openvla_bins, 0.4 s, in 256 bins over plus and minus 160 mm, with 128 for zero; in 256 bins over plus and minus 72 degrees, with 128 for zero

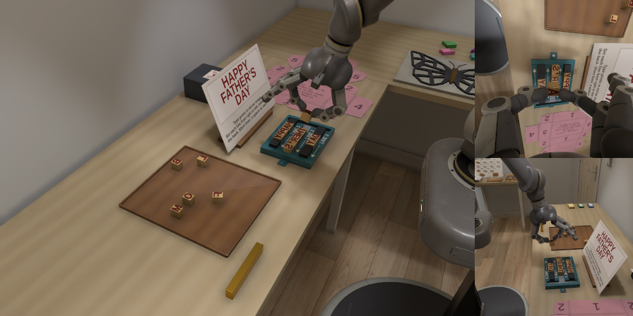R 176 -116 1018, -23 68 70, -84 -50 21, 16, tips 0 -22 158, 30 105 171, 0 18 160, -30 106 170. Camera 697, 0 -78 -63

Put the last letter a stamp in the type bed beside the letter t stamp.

143 117 183 128 128 128 2 128 128 128 128 128 128 128 128 128 128 128 128
